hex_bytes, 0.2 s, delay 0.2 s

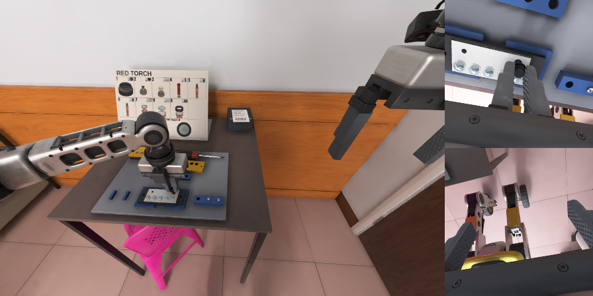R 221 147 163, 0 100 0, 100 0 -6, 110. L -150 400 282, 0 100 0, 100 0 -4, 12. Base. Camera 460, 0 66 75, 100 0 0

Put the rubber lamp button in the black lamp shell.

8008008008008008000008047FE8058037FC80AF97800800800
